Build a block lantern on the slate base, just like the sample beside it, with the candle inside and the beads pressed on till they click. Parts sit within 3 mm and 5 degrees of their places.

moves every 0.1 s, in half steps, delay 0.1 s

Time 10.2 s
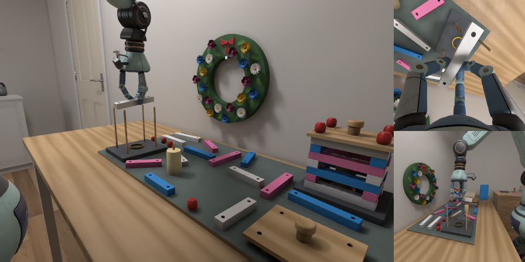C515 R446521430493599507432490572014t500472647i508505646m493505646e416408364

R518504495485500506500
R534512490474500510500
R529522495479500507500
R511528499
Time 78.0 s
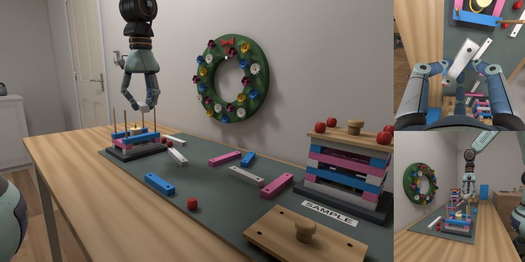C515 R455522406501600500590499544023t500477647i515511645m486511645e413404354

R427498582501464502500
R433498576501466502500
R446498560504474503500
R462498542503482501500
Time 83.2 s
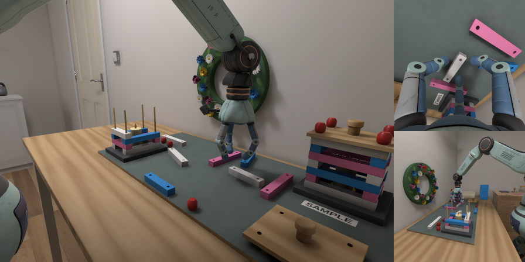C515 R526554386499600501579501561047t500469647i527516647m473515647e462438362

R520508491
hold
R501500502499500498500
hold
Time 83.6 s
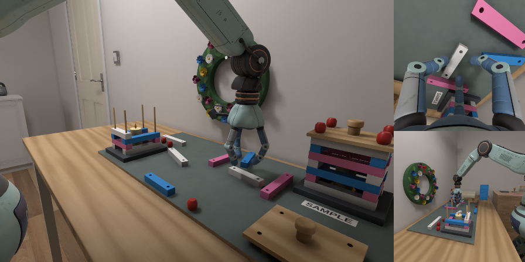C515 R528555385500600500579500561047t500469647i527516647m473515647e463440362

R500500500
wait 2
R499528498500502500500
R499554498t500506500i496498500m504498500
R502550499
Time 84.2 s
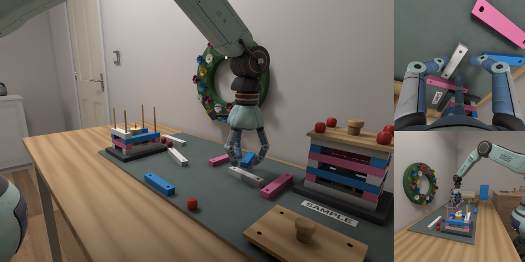C515 R528559385500600500580500560046t500469647i527516647m473515647e465443362

R500530500t500506500i496498500m504498500
R500514500t500506500i496498500m504498500
Rt500506500i496498500m504498500
Rt500506499i496497500m504498500
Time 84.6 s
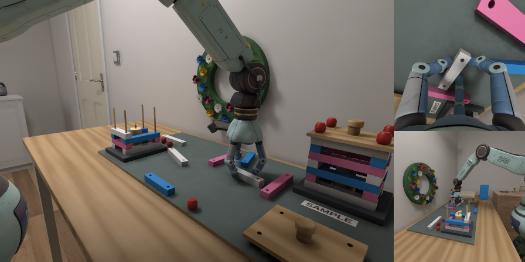C515 R528565385500600500580500560034t500476647i522513647m478513647e466446363

Rt500502499i496497500m504497500
Ri495497500m499500500
Rt500506498i497498498m503498498
Rt500510497i494496497m507495497
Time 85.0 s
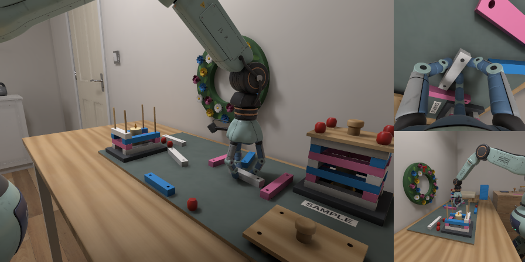C515 R528565385500600500580500560030t500476647i519511647m480512647e466446363

Rt500511496i494495496m508494496
Rt500509497m506494497
Ri497494498m503495498
Ri498494499m501495499
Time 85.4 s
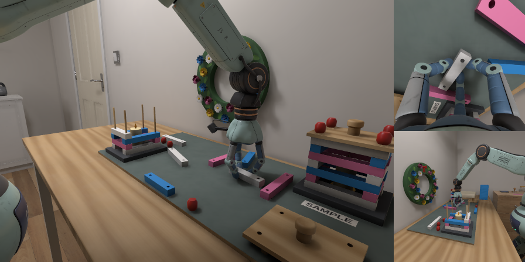C515 R528565385500600500580500560024t500478647i516511645m485511645e466446363

Ri499494499m501494499
R500496500i496496498m504495498
R500474500
R498446501
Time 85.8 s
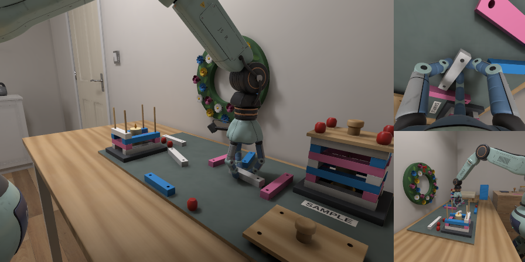C515 R528564385500600500580500560024t500478647i515511645m485511645e466444363

R494420506500498500500
R487404510498496501500i498494498m502495498
R478402519
R468408529499498503500
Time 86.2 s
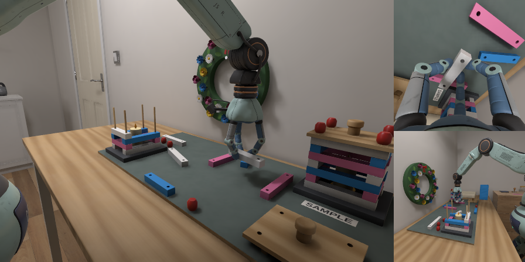C515 R527546386500600500579500562023t500478647i514511645m486511645e458433361

R454418541499496503500
R441430551
R432446559499498503500
R428462563499496503500i499494499m501495499
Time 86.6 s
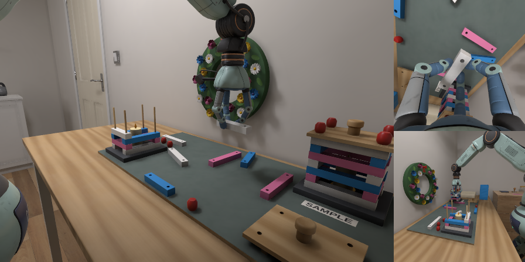C515 R516529396499600499577501563023t500478647i514511645m486511645e447424363

R423478568499496503500
R421486572
R421492572501498502500i497496498m503496498
R422494569499496503500
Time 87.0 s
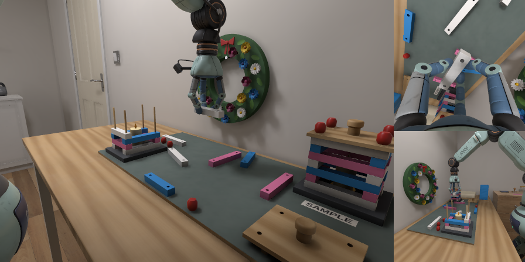C515 R499524411498600499576502565023t500478647i514511645m486511645e438419367

R422494569499496503500
R420496570501496502500
R420496570501496502500
R422496569
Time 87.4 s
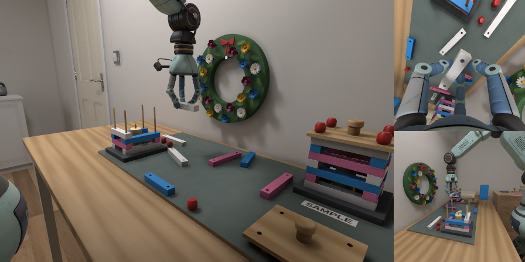C515 R482523426498600498574503567023t500478647i514512645m486512645e431418372

R420496570499498503500
R422496569499496503500
R422496566
R429496562501498502500
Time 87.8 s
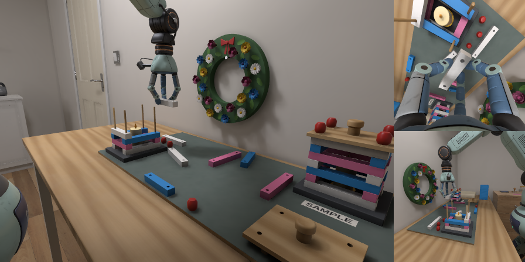C515 R464522441497600497572504569023t500478647i514512645m486512645e425419379

R446496546501498502500
R461498533
R482498517
R496500505
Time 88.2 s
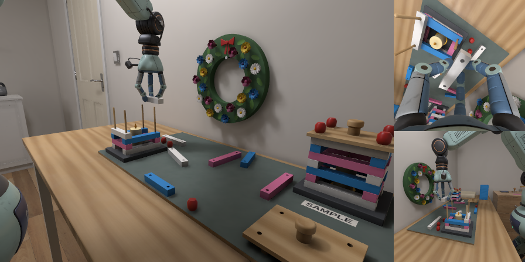C515 R454522450497600497572505570023t500478647i514512645m486512645e422421382

hold
hold
hold
R491502484497500502500
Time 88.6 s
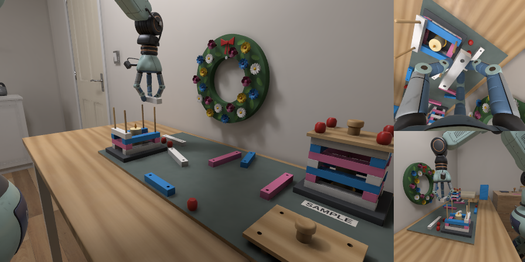C515 R454522450496600497572505570023t500478647i514512645m486512645e422421382

R485508469494498501500
R487516477
R495526491497500499500
R500538500
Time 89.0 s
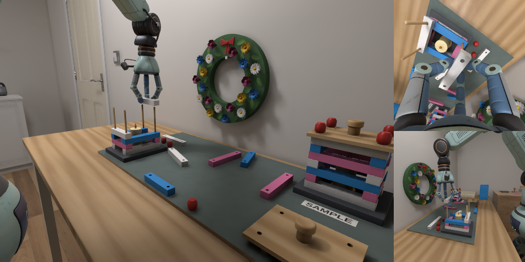C515 R451524446496600495571507570023t500478647i514512645m486512645e422420381

R501550502
R500566500
R500576500
R500570500
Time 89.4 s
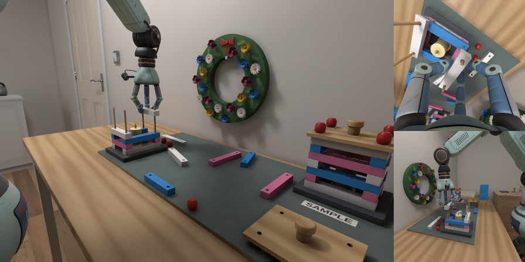C515 R451537446496600494571507570022t500478647i513512645m487512644e424425387

R500554500m502495499
R500534500t500504498i502497500m498497500
R500516500t500497499i508501501m492501501
R500506500t500492499i513504502m487504502
